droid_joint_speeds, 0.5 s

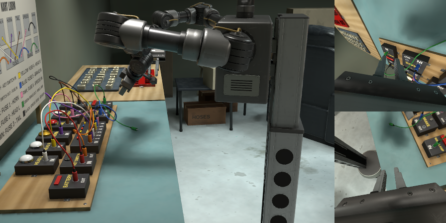R joints 110 59 -109 110 -57 35 50, 468 -275 164, -10 59 -80, 99 16 0, 23. L joints 101 11 -108 115 -44 -36 3, 540 -57 135, 54 -50 -68, 18 86 -48, 23. Torso joints 707. Base. Camera 10 1455 536, 21 -93 -30, -98 -22 -1

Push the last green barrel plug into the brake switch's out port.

[-0.10, -0.67, 0.00, -0.14, 0.10, -0.01, -0.06, 0.80, -0.03, 0.49, 0.15, 0.41, 0.02, 0.27, 0.89, 0.79, 0.000, 0.000, 0.000, 0.000]
